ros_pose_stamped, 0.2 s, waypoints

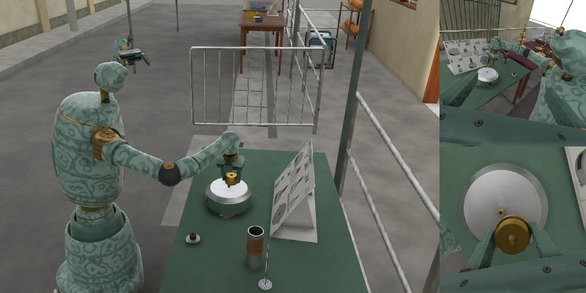R 612 -324 155, 11 17 -98, 83 -56 0, 56. L 293 248 533, 24 -94 -24, -97 -24 -2, 110. Base. Camera 157 -1676 1048, 25 85 -46, 96 -28 0
right_pose: {position: {x: 0.6118, y: -0.3237, z: 0.1550}, orientation: {x: -0.879, y: -0.466, z: -0.088, w: 0.048}}
right_gripper: {position: 0.0561}
left_pose: {position: {x: 0.2929, y: 0.2477, z: 0.5331}, orientation: {x: 0.619, y: -0.490, z: 0.489, w: 0.373}}
left_gripper: {position: 0.1100}
base: {forward: 0.0000, left: 0.0000, turn_left: 0.000}

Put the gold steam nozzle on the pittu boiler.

right_pose: {position: {x: 0.6141, y: -0.2919, z: 0.1405}, orientation: {x: -0.863, y: -0.495, z: -0.088, w: 0.052}}
right_gripper: {position: 0.0461}
left_pose: {position: {x: 0.2926, y: 0.2480, z: 0.5332}, orientation: {x: 0.618, y: -0.490, z: 0.489, w: 0.373}}
base: {forward: -0.0001, left: 0.0001, turn_left: 0.000}
